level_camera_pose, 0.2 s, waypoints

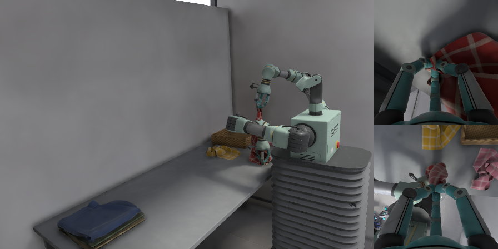R 463 351 1799, -26 96 2, 90 24 36, 1, tips 0 -9 146, 7 3 145, -7 5 146. L 442 696 1668, 0 100 0, -66 0 75, 2, tips 0 7 145, 10 -7 146, -6 -5 145. Base. Camera 1492, -2 24 97, 100 8 0
R616588700474596502590524536001t500500500i500500500m500500500 L611674667500600500434500575002t500500500i500500500m500500500 B500500500

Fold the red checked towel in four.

R616587700475597502591523535045t500532475i464480464m537477461 L609672666500600500434500575042t500469476i463522462m534521465 B500499500
